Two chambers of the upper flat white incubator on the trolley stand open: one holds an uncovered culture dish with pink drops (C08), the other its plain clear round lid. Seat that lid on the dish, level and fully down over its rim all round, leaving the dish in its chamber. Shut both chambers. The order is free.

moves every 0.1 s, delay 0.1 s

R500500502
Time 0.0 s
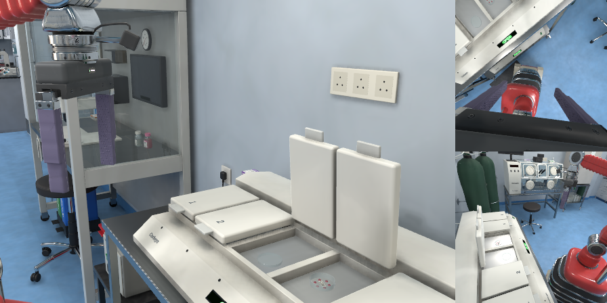C516 R445553407501600500479500402128

R504503505500499500500
R511507511500497499494
R520514519500495499500
R528520527500493498489
R535525533500491498500
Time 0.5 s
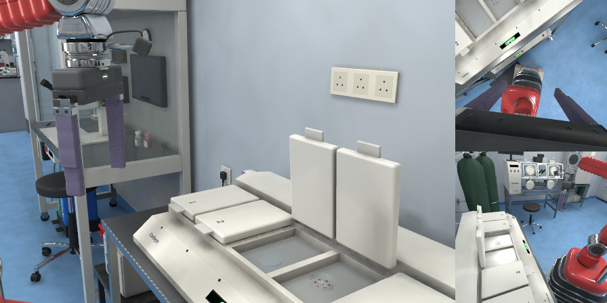C516 R450557412502600500483500401128

R538526536501490498484
R540527537501489497500
R541528538501489497494
R540528538501490497500
R541528538501490497495
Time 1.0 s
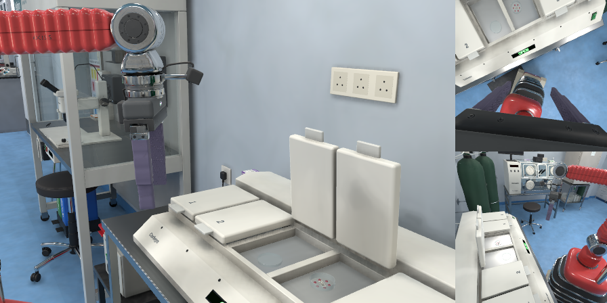C516 R469570430505600501501501400108

R540527537501489497500
R540528538501489497495
R540528537501490497500
R540528538501490497495
R541528538502489497500
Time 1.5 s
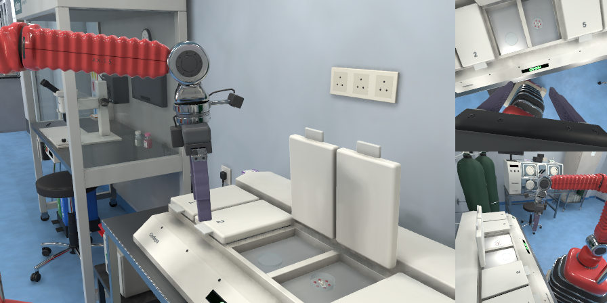C516 R490585449508600503520501402093

R540528538502489497496
R540528537501489496500
R540527537501490496495
R541527537501490497500
R541528537501490497496
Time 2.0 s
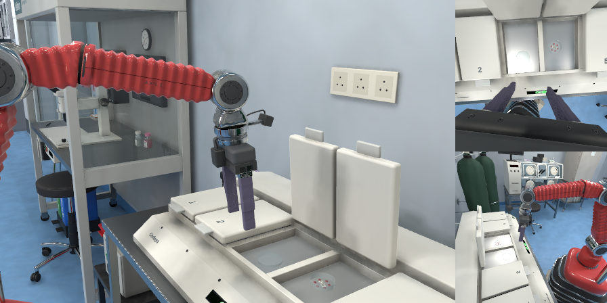C516 R508597466512599506536501407084

R539527536501490497500
R536524533501490497500
R529520527501492497500
R521515520501494497500
R512508512
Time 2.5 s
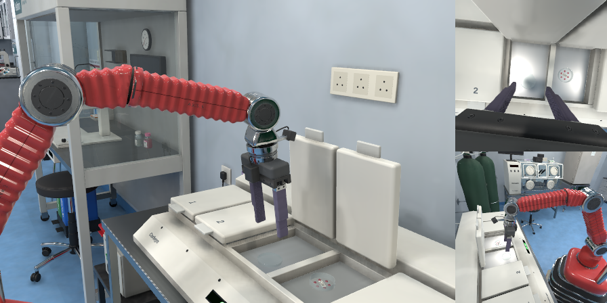C516 R525609481514599508550500414080

R505503506500499499500
hold
hold
R500499501
hold
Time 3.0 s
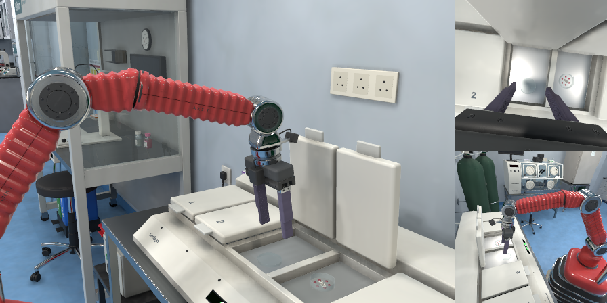C516 R527610483515598509552500415080

hold
R500500502
hold
R500500502
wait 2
R498507502
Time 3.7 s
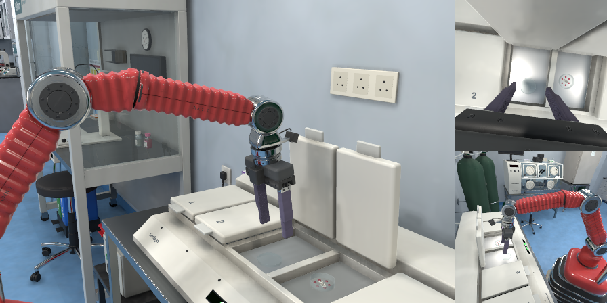C516 R527610483515598509552500415080

R496515503500499500500
R494524504
R493529503500498500500
R494530503
R497527502
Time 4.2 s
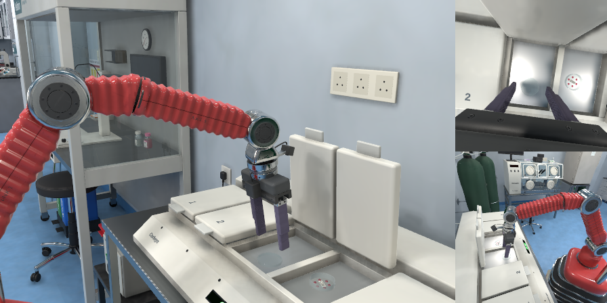C516 R525620484515598509554500416080

R499521502
R500516501
R499509501
hold
hold
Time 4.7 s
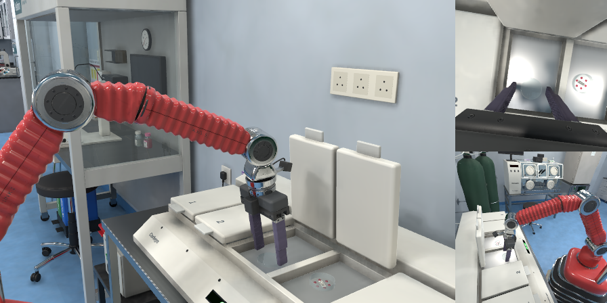C516 R525629484515598509554500416080

hold
R500502500
R500505499
R500506499
R500505501
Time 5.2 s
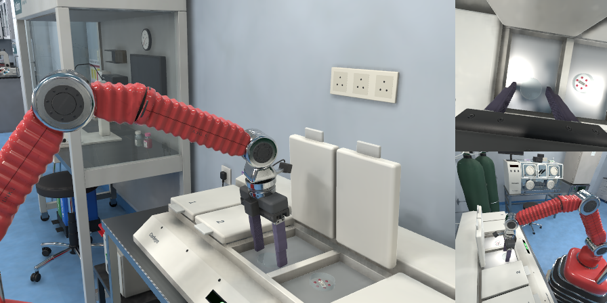C516 R525630484515598509554500416080

R500504501
hold
R500501501
hold
R500500502500500500476
hold
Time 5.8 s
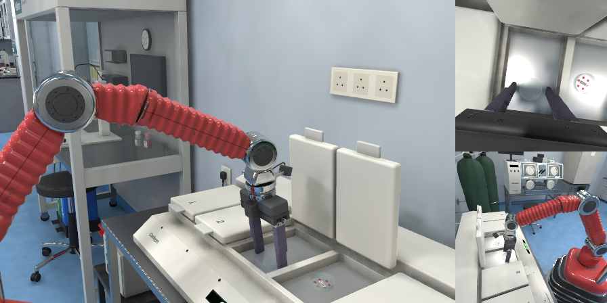C516 R525631484515598509554500416080

R499500501
hold
hold
hold
hold
hold
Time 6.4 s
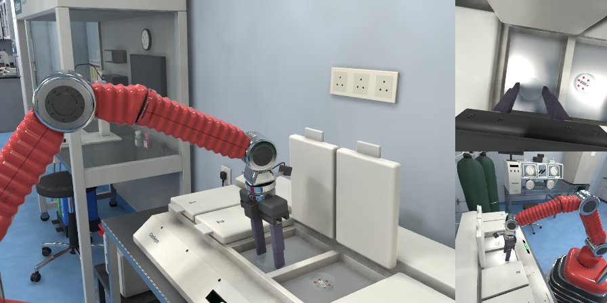C516 R525631484515598509554500416062

R500501501500500500491
hold
hold
hold
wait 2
R500491501
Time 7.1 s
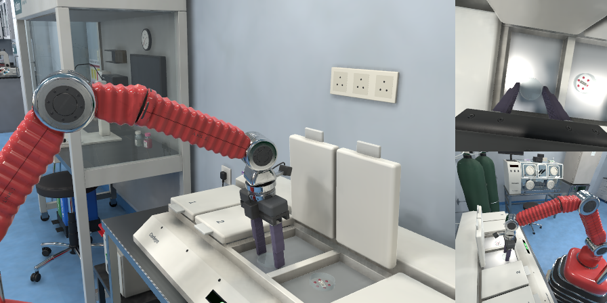C516 R525631484515598510554500416061

R501482501
R503473499500499500500
R508474494500497500500
R519481483500492500500
R530491473500487500500
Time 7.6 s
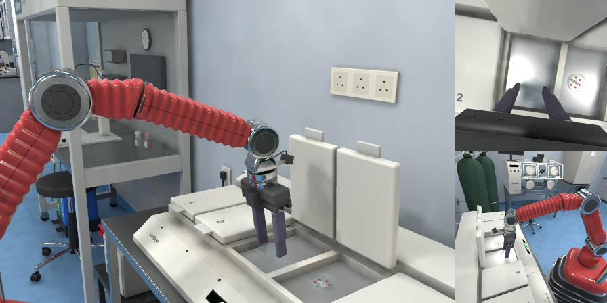C516 R526622483515598510555500417061

R538499466500484500500
R540500464500483500500
R540500465499484500500
R536501468500486500500
R526506477500490499500
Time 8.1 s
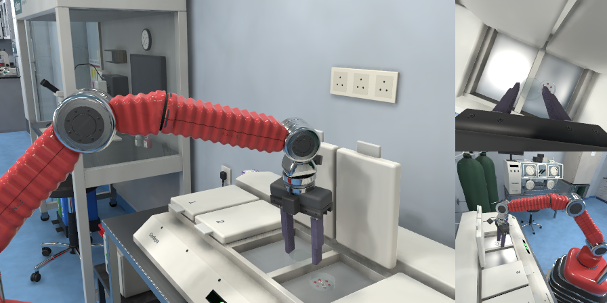C516 R545620465510599513576501435061

R515511486500494499500
R506515496499497499500
R502515500
R500511501
hold
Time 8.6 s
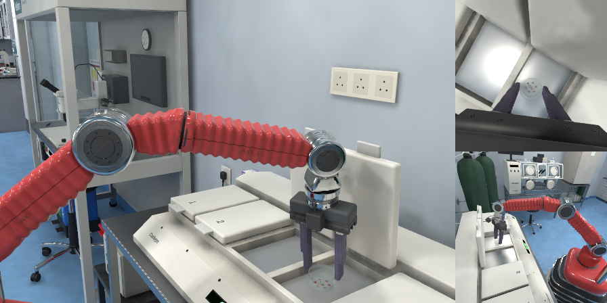C516 R551626459510599514581500442061

hold
hold
hold
R499501501
R499502501
R499504501
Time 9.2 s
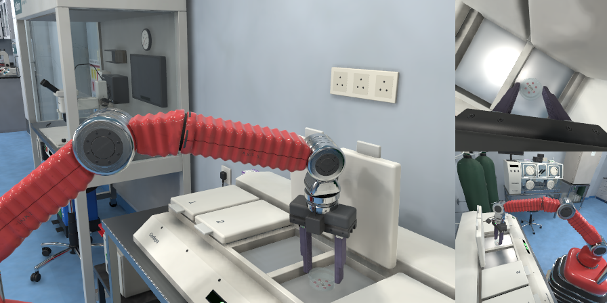C516 R551627459510599514581500442061

R500505501
R500506501
R500505501
R500507501
R500509501
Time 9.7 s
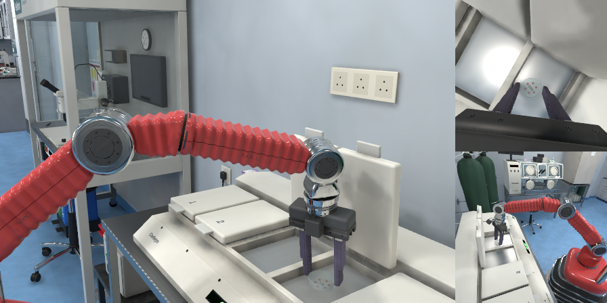C516 R551629459510599514581500442061

R500507501
R500508501
R500510501
R499512501
R499514501
R500500501
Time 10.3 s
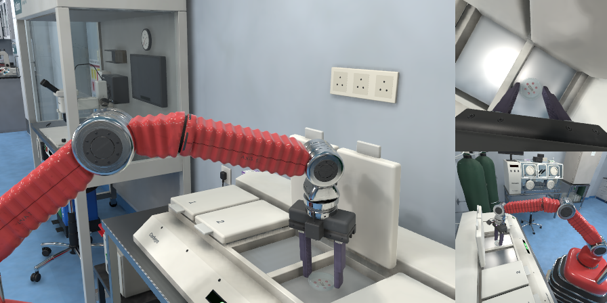C516 R551629459511598514581499442062

hold
hold
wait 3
R499500502500500500510
R499500502500500500508
hold
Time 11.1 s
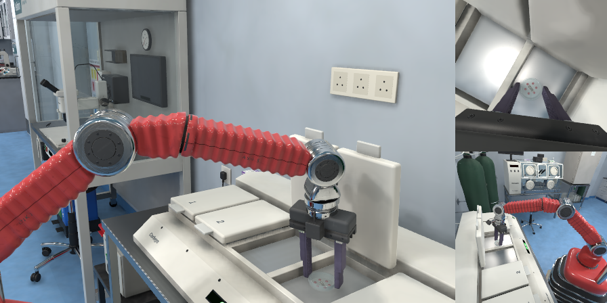C516 R551629459510599514581500442061

R500500501
hold
hold
R500494501
R500485501
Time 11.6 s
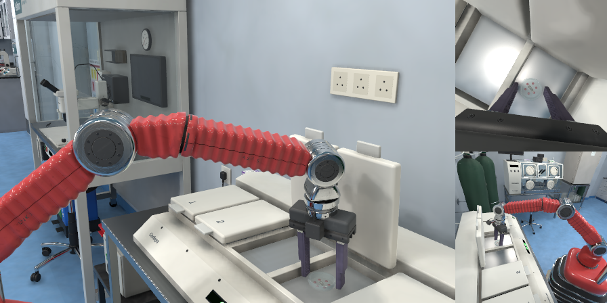C516 R551629459510599514581500442069

R500475501501500499500
R501467501502501498500
R503459502504504496503
R506450502507507492500
R508444502510509489505
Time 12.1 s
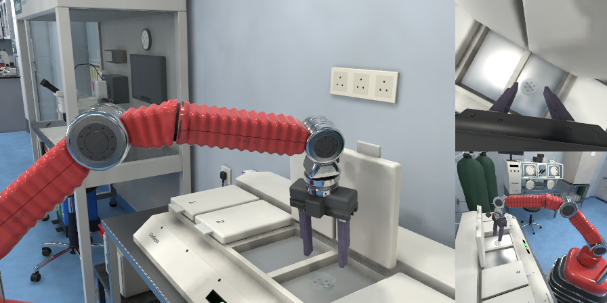C516 R552614459514597518579499439069

R509440502511510488500
R510439503512510488504
R510439502512510487500
R510439501512511487500
R510438502512511487500
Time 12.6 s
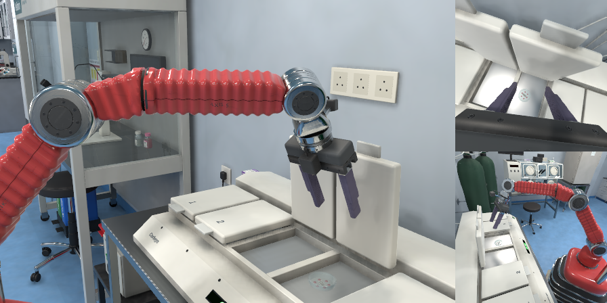C516 R557581460541585532566497425076

R511440503512510487504
R511444503511509488500
R514454506509508491500
R519467510505505494500
R521480514
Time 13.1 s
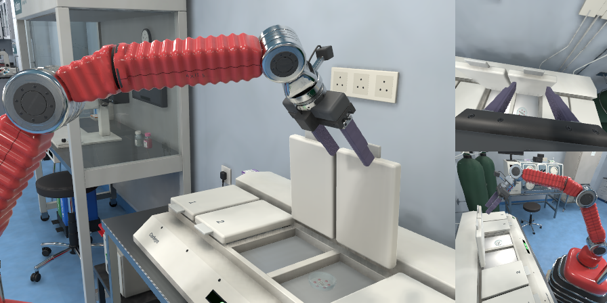C516 R564556461559571538554500416080

R519489514
R513494510
R507497506
hold
hold
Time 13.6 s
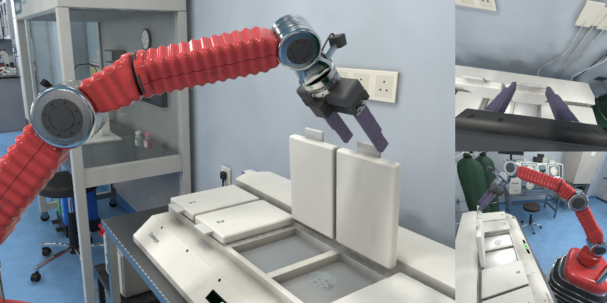C516 R570553465560571538554500416080

hold
hold
R503504504500500500495
R507508506500500500490
R509511508
R508509507
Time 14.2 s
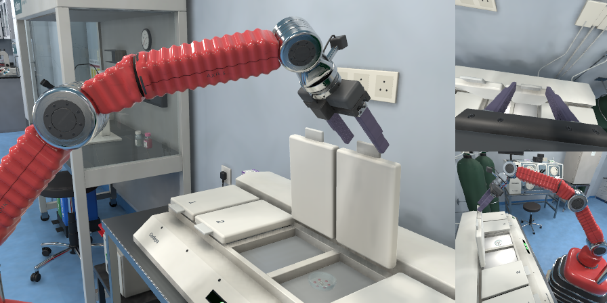C516 R571554466560571538554500416080

hold
hold
hold
R500500502500500500487
hold
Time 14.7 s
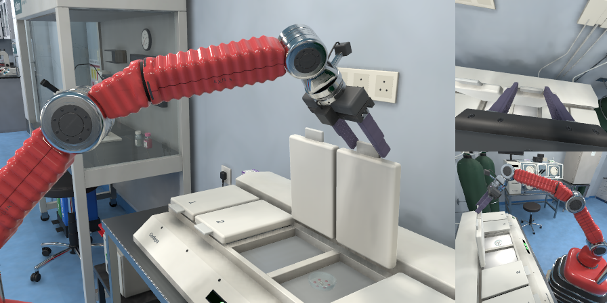C516 R573557467560571538554500416070

hold
R499500502
R495501500
R488502495500500500496
R479505489
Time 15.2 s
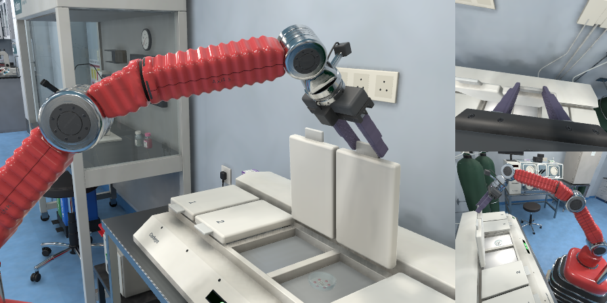C516 R572557467560570538554500416060

R469508483
R462514478
R456519475499500501500
R455525474
R455530475
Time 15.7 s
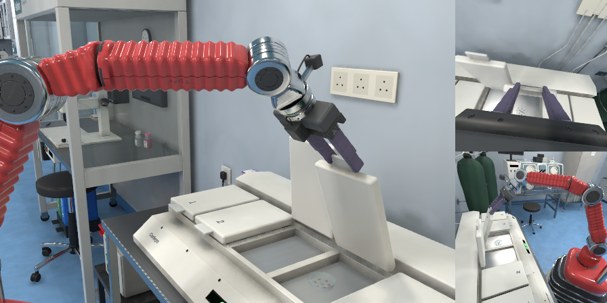C516 R554564455561570538554500416060

R458535476
R460539478
R464543480
R467546483
R471549485
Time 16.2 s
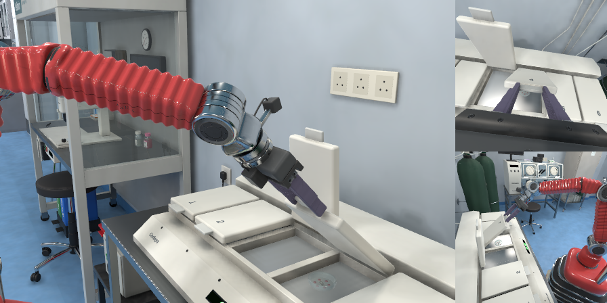C516 R537582444560570538553500415060

R474552488499500501507
R479553491
R483551494499500501506
R488545497
R492537499
